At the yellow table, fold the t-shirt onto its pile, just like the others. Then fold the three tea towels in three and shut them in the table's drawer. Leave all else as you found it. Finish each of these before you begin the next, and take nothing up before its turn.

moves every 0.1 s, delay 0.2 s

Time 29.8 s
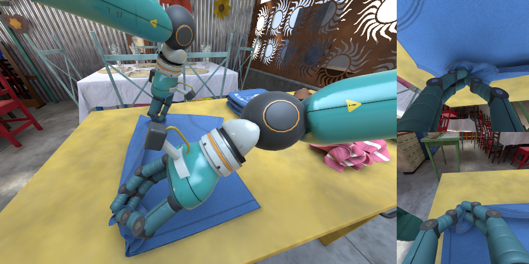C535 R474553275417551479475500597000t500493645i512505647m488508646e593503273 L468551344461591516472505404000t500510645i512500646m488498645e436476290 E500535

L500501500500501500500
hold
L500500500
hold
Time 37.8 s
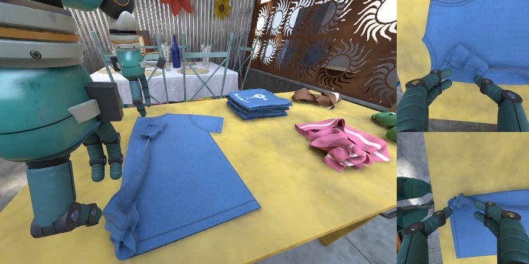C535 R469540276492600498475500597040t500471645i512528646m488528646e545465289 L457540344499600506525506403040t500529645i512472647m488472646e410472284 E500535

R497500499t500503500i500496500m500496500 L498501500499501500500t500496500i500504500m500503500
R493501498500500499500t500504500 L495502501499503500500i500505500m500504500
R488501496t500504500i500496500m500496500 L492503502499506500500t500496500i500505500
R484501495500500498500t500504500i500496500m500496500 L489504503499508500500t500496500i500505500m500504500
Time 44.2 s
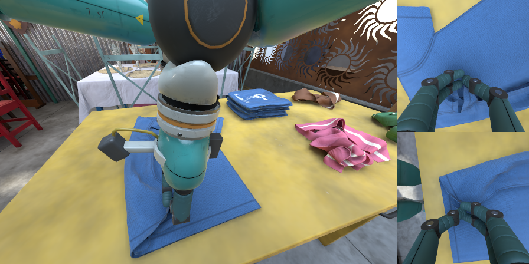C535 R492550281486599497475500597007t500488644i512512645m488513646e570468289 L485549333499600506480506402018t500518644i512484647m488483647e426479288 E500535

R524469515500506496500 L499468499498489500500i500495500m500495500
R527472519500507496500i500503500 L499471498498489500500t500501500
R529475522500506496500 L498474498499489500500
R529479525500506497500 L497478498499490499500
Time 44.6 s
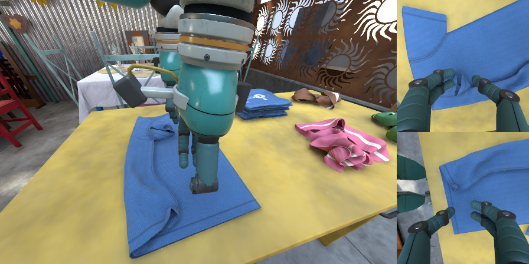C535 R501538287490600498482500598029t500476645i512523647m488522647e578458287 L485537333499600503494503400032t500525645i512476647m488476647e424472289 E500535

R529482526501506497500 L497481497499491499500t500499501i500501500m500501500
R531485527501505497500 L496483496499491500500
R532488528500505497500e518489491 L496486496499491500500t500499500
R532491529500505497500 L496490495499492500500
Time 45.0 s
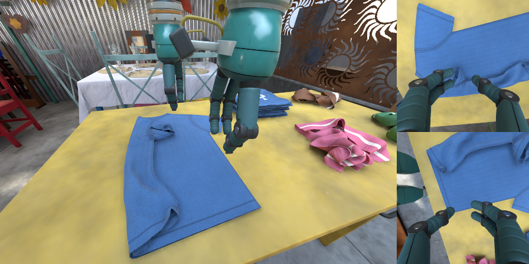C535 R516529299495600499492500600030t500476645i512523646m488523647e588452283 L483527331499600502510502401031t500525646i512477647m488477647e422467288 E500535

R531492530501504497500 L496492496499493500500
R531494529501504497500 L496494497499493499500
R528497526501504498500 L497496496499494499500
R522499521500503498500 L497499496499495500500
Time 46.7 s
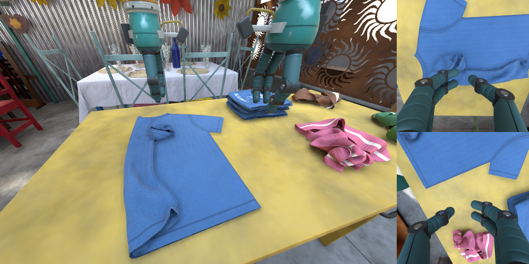C535 R536526317500600500501500600030t500476645i512523646m488523647e598450279 L469528336500600500521500402013t500517645i512487647m488486647e414467286 E500535

L478516514500503500500t500496500i500506500m500505500
L479518513500503500500t500496501i500506500m500505500
L480521512500504500500t500496501m500506500
L482522511501504500500t500495500
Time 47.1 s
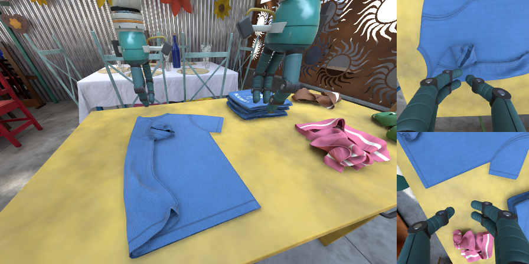C535 R536526317500600500501500600030t500476645i512523646m488523647e598450279 L460535341500600499516499401002t500512645i512494647m488492647e411471285 E500535

L484524510501503500500t500498499i500501499m500501499
L486525509500503500500t500492496i500505497m500505497
L489526508500503500500t500485492i500511494m500511494
L491525506t500478488i500517491m500517492
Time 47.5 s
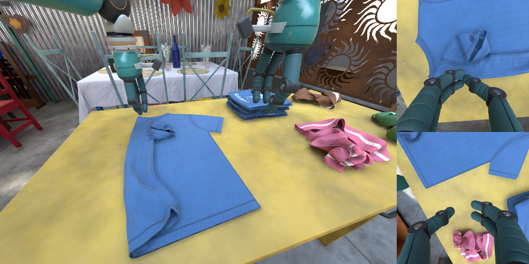C535 R536526317500600500501500600030t500476645i512523646m488523647e598450279 L452545346501600500511500401000t500507645i512497646m488496646e412476285 E500535

L494520503500502501500t500485492i500512494m500512495
L497513502t500492496i500507497m500506497
L499506501t500499500i500502500m500501500
Lt500502501i500499501m500499501
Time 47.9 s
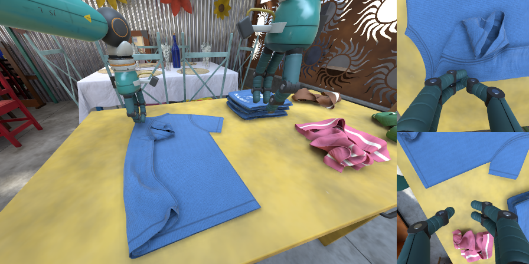C535 R536526317500600500501500600030t500476645i512523646m488523647e598450279 L450554348500600499508499400000t500504643i512499645m488499645e414481285 E500535

L500501500t500501500
hold
Li500500499
L502500501
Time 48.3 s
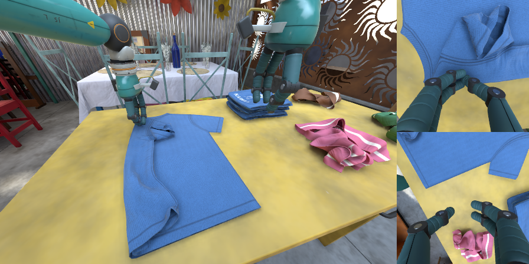C535 R536526317500600500501500600030t500476645i512523646m488523647e598450279 L449555348500600500508500400000t500506645i512497646m488497646e414481285 E500535

L505501502
L510502502
L513502502i500501500
L514502503
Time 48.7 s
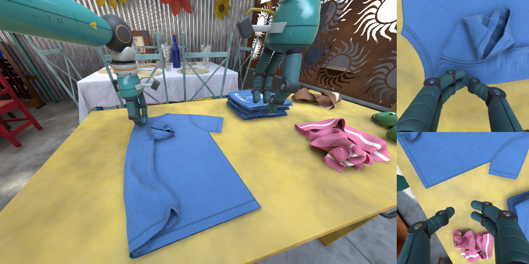C535 R536526317500600500501500600030t500476645i512523646m488523647e598450279 L451555348500600500508500400000t500506644i512497646m488497646e416481285 E500535

L514502503
L515501503501500500500t500499500
L516501502
L515501501502500500500
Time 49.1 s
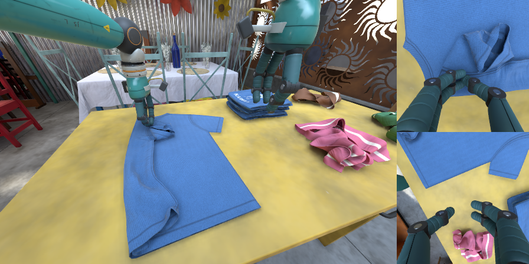C535 R536526317500600500501500600030t500476645i512523646m488523647e598450279 L458556350500600500508500400000t500506644i512497646m488497646e422482287 E500535

L515501501m500501499
L515500500502500500500
L515500500
L516500500502500501500t500491495i500510496m500507496
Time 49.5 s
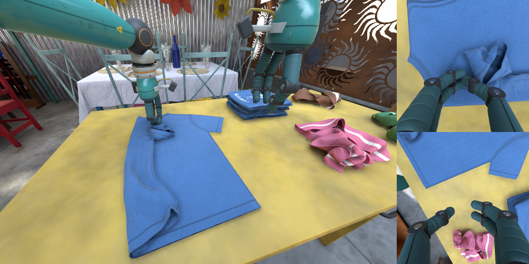C535 R536526317500600500501500600030t500476645i512523647m488523647e598450279 L464556350500600502508502400000t500506645i512497646m488497646e425482287 E500535

L516500500t500482490i500517492m500514493
L516500500502500500500t500479487i500519490m500517491
L515500500
L515500500501500500500
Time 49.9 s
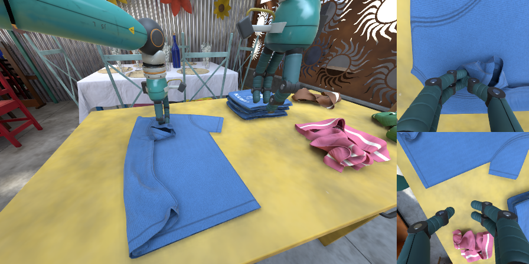C535 R536526317500600500501500600030t500476645i512523646m488523647e597450279 L471556350499600505508505400000t500503643i512501645m488500645e430482288 E500535

L515501500
L515501501
L516501501501500500500
L515501501
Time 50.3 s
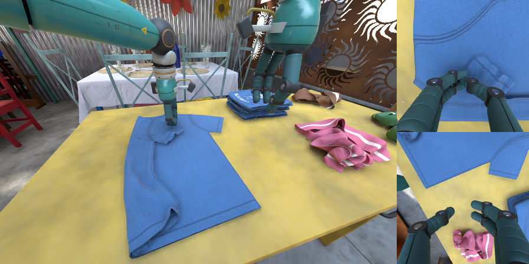C535 R536526317500600500501500600030t500476645i512523646m488523647e597450279 L477557350499600506508506401000t500503643i512501645m488500644e435483288 E500535

L515501500501500501500
L515500501501500501500
L515500501
L512496502501500500500
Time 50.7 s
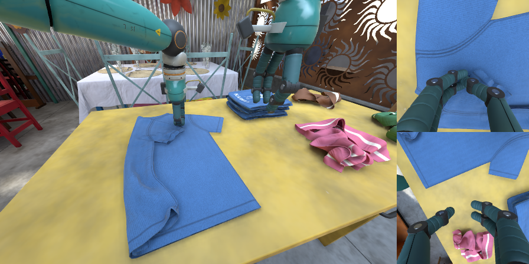C535 R536526317500600500501500600030t500476645i512523646m488523647e598450279 L485557351498600507508507401000t500503643i512501645m488500644e442483288 E500535

L508492503
L505488504i500514491
L502486503t500487492i500509494m500510495
L500485503t500493496i500504497m500505498
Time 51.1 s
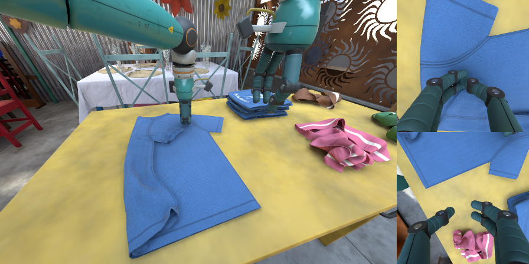C535 R536526317500600500501500600030t500476645i512523646m488523647e598450279 L489554352498600508508508401000t500503643i512501645m488500644e446481288 E500535

L499486503t500499499i500500499m500499500
L499490503t500503501i500497501m500497501
L499494502
L500497501t500502500
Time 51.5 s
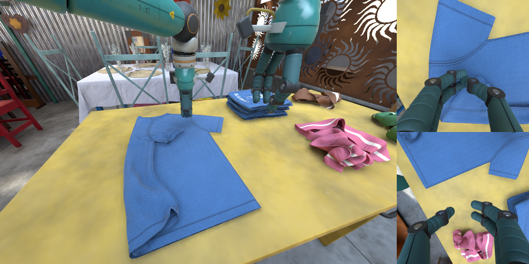C535 R536526317500600500501500600030t500476645i512523646m488523647e598450279 L488548353498600508508508401000t500505643i512498645m488498645e446478289 E500535

hold
hold
hold
L495500501
L489500502501500500500
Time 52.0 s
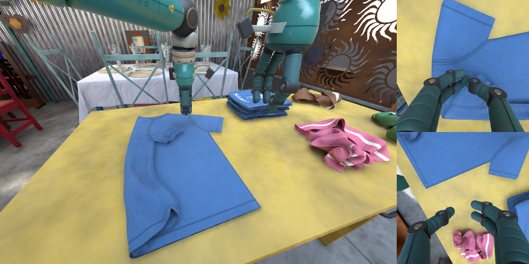C535 R536526317500600500501500600030t500476645i512523647m488523647e598450279 L488547354498600508508508401000t500506643i512497646m488497646e446478289 E500535

L480500503501499500500
L474501504501498500500i500501500
L470501505
L470501505501498500500t500499500
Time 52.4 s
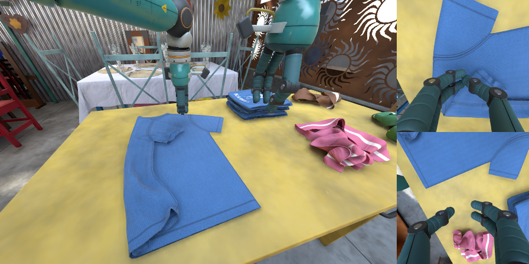C535 R536526317500600500501500600030t500476645i512523646m488523647e598450279 L481547355498600510509510401000t500506643i512497646m488497646e439478289 E500535

L469500505501498500500
L469501505501498500500m500501500
L469501505501498500500
L469502506501498500500
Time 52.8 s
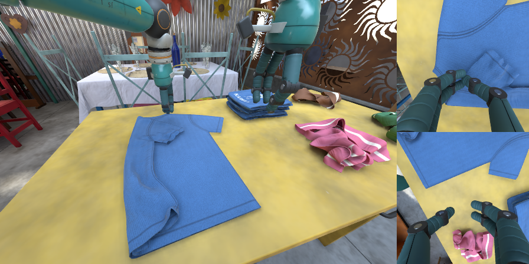C535 R536526317500600500501500600030t500476645i512523646m488523647e598450279 L469548357497599511512511401000t500506644i512497646m488497646e429477289 E500535

L469503506502497500500
L470506506502495500500
L477513505501494500500
L486520503500494500500
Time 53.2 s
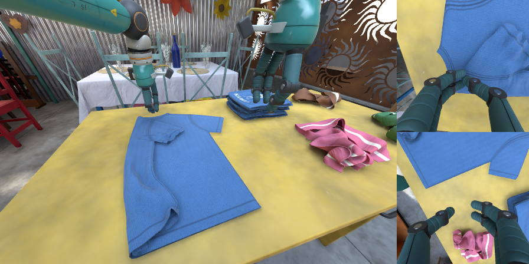C535 R536526317500600500501500600030t500476645i512523646m488523647e598450279 L454549360497599513517514402000t500506644i512497646m488497646e421478287 E500535

L492520502500495500500
L496514502501497500500i500501500
L497506501501498500500t500495498i500506498m500504498
L499502499t500486494i500513494m500511495
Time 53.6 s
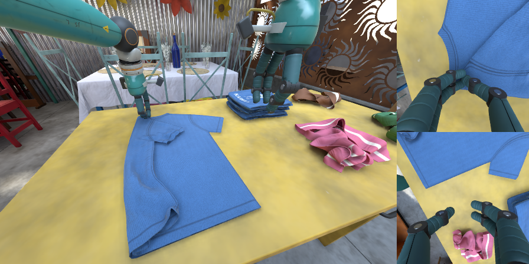C535 R536526317500600500501500600030t500476645i512523647m488523647e597450279 L449557361496599513524514404000t500506644i512497646m488497646e422482287 E500535

Lt500479488i500519490m500517491
Lt500479488m500516491
hold
Lt500482489
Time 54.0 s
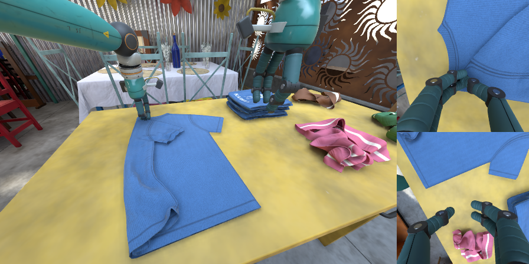C535 R536526317500600500501500600030t500476645i512523647m488523647e597450279 L449557361496599514525514404000t500502643i512500645m488500645e421482286 E500535

L498500500
L496501500t500482489
L492501500
L490501500
L489501500
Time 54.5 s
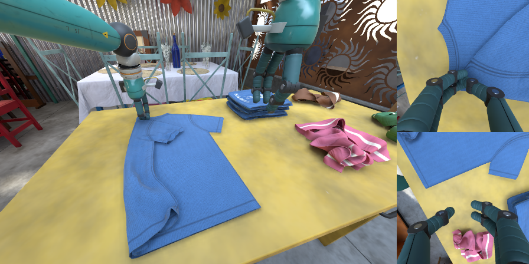C535 R536526317500600500501500600030t500476645i512523646m488523647e598450279 L447558361496599514525514404000t500502643i512500645m488500645e420482286 E500535

L488501500
L487500500
L488499500
L491497499
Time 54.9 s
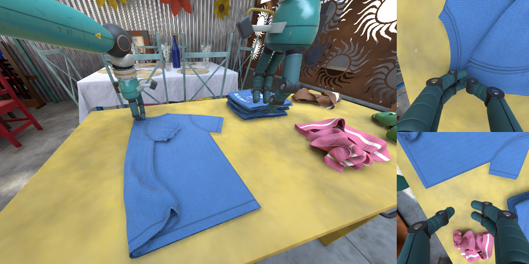C535 R536526317500600500501500600030t500476645i512523646m488523647e598450279 L442558361496599514525514404000t500502643i512500645m488500645e417482285 E500535

L493494499
L496491499
L499489498
L500488498
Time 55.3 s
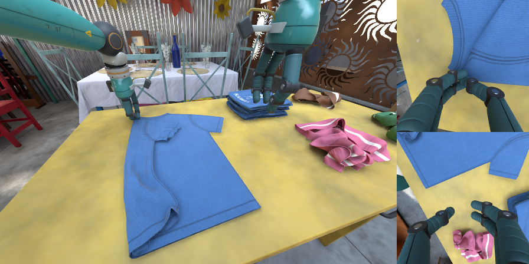C535 R536526317500600500501500600030t500476645i512523646m488523647e598450279 L439556360496599514525514404000t500502643i512500645m488500645e414481285 E500535

L501488498
L501488498t500483490i500513492m500514492
L500489498
L501492498
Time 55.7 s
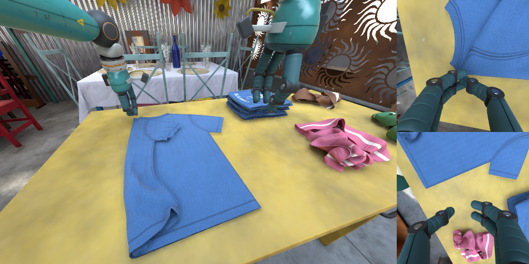C535 R536526317500600500501500600030t500476645i512523647m488523647e598450279 L439551359496599514525514404000t500502643i512500645m488500645e412478284 E500535

L501495499t500485491i500513492m500513493
Lt500491494i500508495m500508495
L500499500t500497498i500503498m500503498
Lt500503501i500498501m500498501
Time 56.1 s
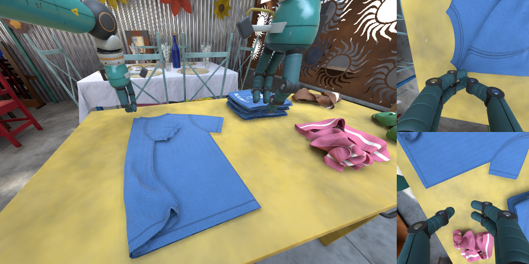C535 R536526317500600500501500600030t500476645i512523646m488523647e598450279 L439548359496599514525514404000t500502643i512499645m488499645e411476284 E500535

Lt500503501m500498501
L500499499i500499500
L503498494499500499500i500499500
L507497487e491501496
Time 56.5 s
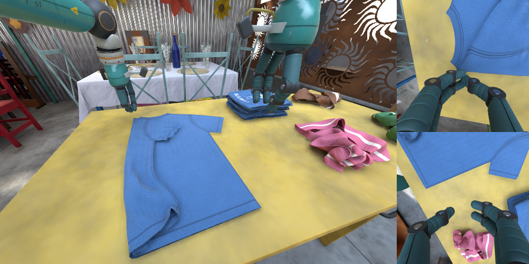C535 R536526317500600500501500600030t500476645i512523646m488523647e598450279 L439548359496599514525514404000t500505643i512498646m488497646e410476284 E500535

L512495476498500500500
L516494468497500500500
L517494464496500499500
L519494462496500499500
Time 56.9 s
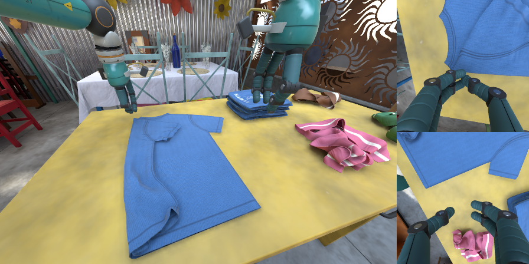C535 R536526317500600500501500600030t500476645i512523646m488523647e597450279 L444546349497599511525512404000t500505643i512497646m488497646e405475282 E500535

L520494462496500499500
L520496462496500499500
L520497461496500499500
L520498461496500499500
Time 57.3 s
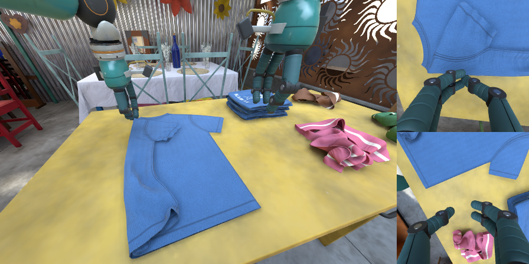C535 R536526317500600500501500600030t500476645i512523646m488523647e597450279 L452543335498600507525507403000t500505643i512497646m488497646e399474279 E500535

L520498461496500499500
L520499462496500499500
L521500462
L521501461
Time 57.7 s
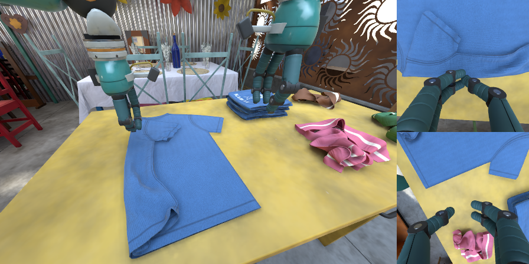C535 R536526317500600500501500600030t500476645i512523646m488523647e597450279 L460543317499600502525502403000t500505643i512497646m488497646e398474278 E500535

L521502461
L521503463
L522504463i500501500
L522505462
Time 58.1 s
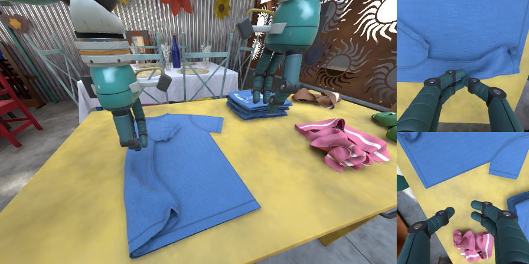C535 R536526317500600500501500600030t500476645i512523646m488523647e597450279 L471543299500600501525501403000t500505643i512497646m488497646e400476279 E500535

L521508462
L519511464
L515519471
L510527480
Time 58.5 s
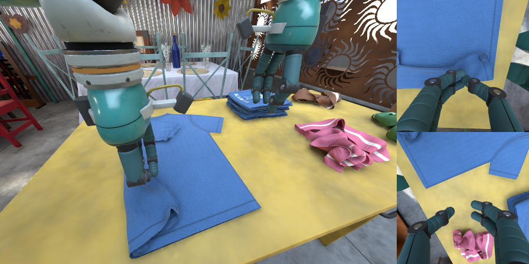C535 R536526317500600500501500600030t500476645i512523646m488523647e597450279 L479546284500600500525501403000t500505643i512498646m488497646e406481281 E500535

L505525489
L501519496
L500510499t500496498i500505498m500503498
Lt500488494i500512495m500510495
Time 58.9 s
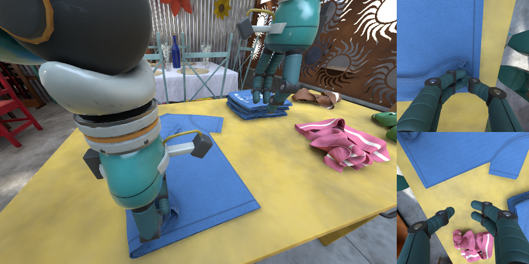C535 R536526317500600500501500600030t500476645i512523647m488523647e597450279 L483557277500600500525500403000t500505644i512498646m488497646e409488281 E500535

L500500500t500480488i500518490m500516491
Li500518490m500516491
Lt500481489
Lt500482490m500515492
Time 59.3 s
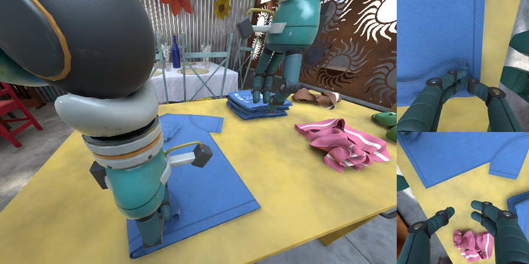C535 R536526317500600500501500600030t500476645i512523646m488523647e597450279 L483558277500600500525500403000t500502642i512501645m488500645e409488281 E500535

hold
L498500499
L495501498
L490502497
L487502496
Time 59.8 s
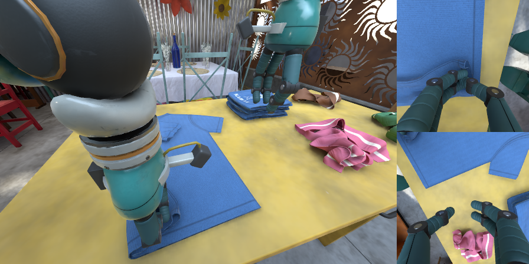C535 R536526317500600500501500600030t500476645i512523646m488523647e597450279 L482558276500600500525500403000t500502642i512501645m488500645e408488280 E500535

L486501495
L486501494
L485500494
L485500494
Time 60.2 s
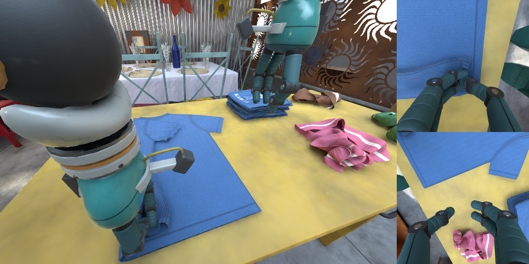C535 R536526317500600500501500600030t500476645i512523646m488523647e597450279 L475559274500600500525500403000t500502642i512501645m488500645e402488278 E500535

L485500494
L485500494
L486499495
L488497496
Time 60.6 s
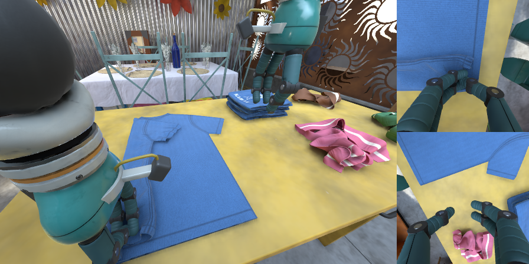C535 R536526317500600500501500600030t500476645i512523647m488523647e597450279 L468558271500600500525500403000t500501642i512501645m488500645e396486274 E500535

L492492498
L497486500
L499484502
L499484502
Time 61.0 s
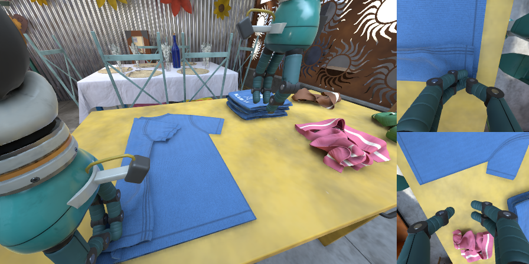C535 R536526317500600500501500600030t500476645i512523646m488523647e597450279 L465554270500600500525500403000t500501642i512501645m488500645e392483273 E500535

L499485502
L499486501
L500489501t500485491i500512492m500513493
L500493501
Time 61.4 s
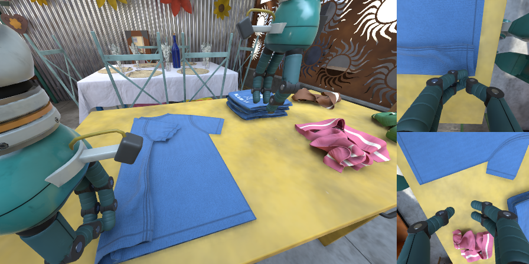C535 R536526317500600500501500600030t500476645i512523647m488523647e597450279 L465548271500600500525500403000t500501642i512501645m488500645e392479273 E500535

L500496500t500489494i500509495m500510495
Lt500494496i500506497m500506497
L500500500t500500499i500501499m500501499
Lt500504501i500498501m500498501
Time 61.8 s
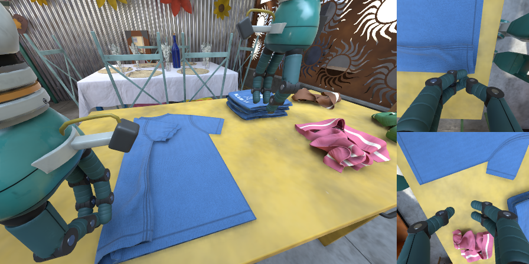C535 R536526317500600500501500600030t500476645i512523647m488523647e597450279 L465546271500600500525500403000t500502643i512499645m488499645e391478273 E500535

B500500501
Li500498500 B500499508
Li500499500m500499500 B500498521
B500496535
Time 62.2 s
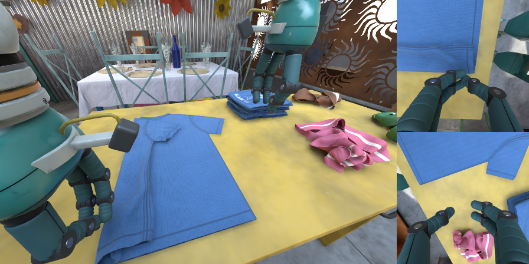C535 R536526317500600500501500600030t500476645i512523646m488523647e598450278 L465546271500600500525500403000t500505643i512498646m488497646e392478274 E500535

B500495548
B500494559
Li500499500 B500493567
B500492572
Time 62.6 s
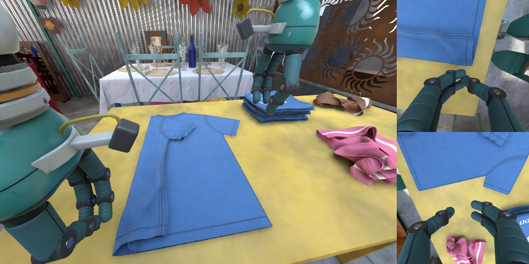C535 R536526317500600500501500600030t500476645i512523646m488523647e599450276 L465546271500600500525500403000t500505643i512497646m488497646e393478276 E500535

B500492572
B500493570
B500494563
B500495554
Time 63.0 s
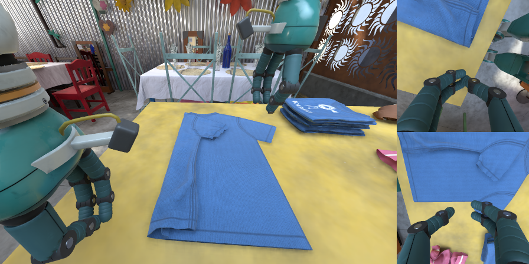C535 R536526317500600500501500600030t500476645i512523646m488523647e597450279 L465546271500600500525500403000t500505643i512497646m488497646e391478273 E500535

B500495543
B500497531
Lt500502500 B500498516
hold
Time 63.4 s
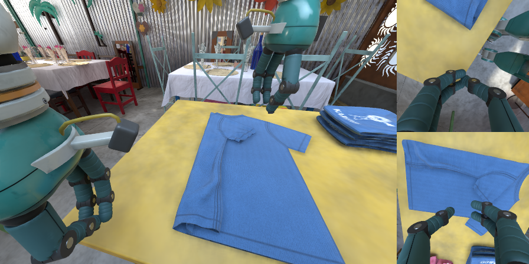C535 R536526317500600500501500600030t500476645i512523647m488523647e598450278 L465546271500600500525500403000t500505643i512497646m488497646e392478274 E500535

Lt500502501
Lt500502501
hold
hold
